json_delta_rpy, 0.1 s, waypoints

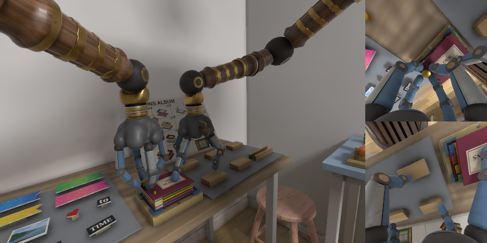R 409 256 858, 1 -2 -100, 77 64 0, 105, tips 0 -63 179, 147 0 156, 0 62 179, -146 0 158. L 328 449 883, 0 0 -100, 24 -97 0, 28, tips 0 23 179, 24 0 179, 0 -24 179, -24 0 179. Base. Camera -126 466 1125, 94 -29 -19, -31 -95 -8

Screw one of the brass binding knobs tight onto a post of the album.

{"right": {"position": {"x": -0.3, "y": -1.1, "z": -1.4}, "rotation": {"roll": -1.2, "pitch": -1.0, "yaw": 0.0}, "thumb": {"thumb_x": 0.0, "thumb_y": -0.1, "thumb_z": 0.0}, "index": {"index_x": 1.1, "index_y": 0.0, "index_z": -0.6}, "middle": {"middle_x": 0.0, "middle_y": 0.0, "middle_z": 0.1}, "ring": {"ring_x": 1.3, "ring_y": 0.0, "ring_z": 1.1}}, "left": {"position": {"x": -0.2, "y": -0.3, "z": 0.0}, "rotation": {"roll": 0.1, "pitch": -0.1, "yaw": 0.1}, "grip": 0.11, "thumb": {"thumb_x": 0.0, "thumb_y": -4.0, "thumb_z": 0.0}, "index": {"index_x": -5.0, "index_y": 0.0, "index_z": 0.0}, "middle": {"middle_x": 0.0, "middle_y": 3.0, "middle_z": -0.1}, "ring": {"ring_x": 5.0, "ring_y": 0.0, "ring_z": 0.0}}, "base": {"forward": 0.0, "left": 0.1, "turn_left": 0.0}}
